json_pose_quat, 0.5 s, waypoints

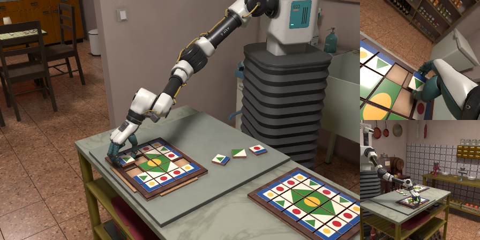R 333 -764 55, 0 0 -100, 42 -91 0, 46, tips 15 16 124, 24 77 125, 6 77 125, -10 43 56, -22 42 51. Base. Camera 1455 -749 751, -88 15 -45, 18 98 -3
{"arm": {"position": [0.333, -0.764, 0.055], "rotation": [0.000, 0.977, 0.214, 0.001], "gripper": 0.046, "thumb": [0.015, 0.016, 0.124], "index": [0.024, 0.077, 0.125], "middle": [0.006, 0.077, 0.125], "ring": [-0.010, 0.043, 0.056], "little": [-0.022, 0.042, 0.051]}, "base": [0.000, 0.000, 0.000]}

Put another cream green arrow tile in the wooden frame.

{"arm": {"position": [0.340, -0.760, 0.050], "gripper": 0.032, "thumb": [0.015, 0.029, 0.122], "index": [0.023, 0.071, 0.124], "middle": [0.006, 0.071, 0.124], "little": [-0.021, 0.041, 0.051]}}
